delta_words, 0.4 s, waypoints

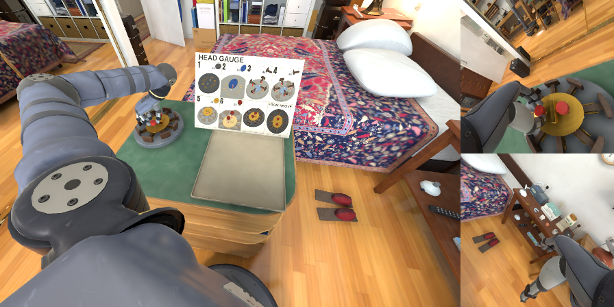R 476 260 163, 0 100 0, 97 0 23, 96, tips 15 -12 123, 21 106 124, 4 106 125, -13 107 122, -28 104 102. L -322 487 578, 0 100 0, 98 1 19, 18, tips 16 -30 124, 24 -63 126, 6 -63 125, -10 -40 62, -21 -39 56. Base. Camera 554, 0 77 64, 100 0 0

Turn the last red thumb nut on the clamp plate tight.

R right 0 L right 0 cw 48 close 16t500488497i499508497m500506498r500500496l500499496 B500500500
